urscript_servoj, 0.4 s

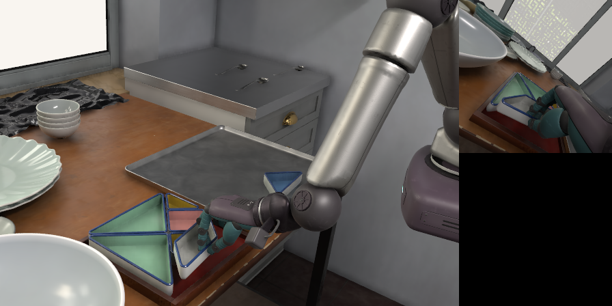R joints -57 48 5 102 90 -57 -36, 453 363 906, 35 -7 -93, 92 -19 36, 0, tips 15 40 125, 25 53 126, 7 56 125, -10 43 56, -22 42 51. Torso joints 712. Base. Camera 166 1031 1435, 33 -84 -42, -91 -40 8
servoj([-0.9882, 0.8377, 0.0923, 1.7778, 1.5758, -0.9928, -0.6272])
rq_move(255)
set_thumb([0.015, 0.040, 0.125])
set_index([0.025, 0.053, 0.126])
set_middle([0.007, 0.056, 0.125])
set_ring([-0.010, 0.043, 0.056])
set_little([-0.022, 0.042, 0.051])
set_torso([0.712])
set_base([0.000, 0.000, 0.0000])

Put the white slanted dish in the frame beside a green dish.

servoj([-0.9821, 0.8947, 0.1031, 1.7238, 1.6378, -1.0192, -0.5940])
set_thumb([0.018, 0.055, 0.119])
set_index([0.023, 0.045, 0.123])
set_middle([0.006, 0.047, 0.120])
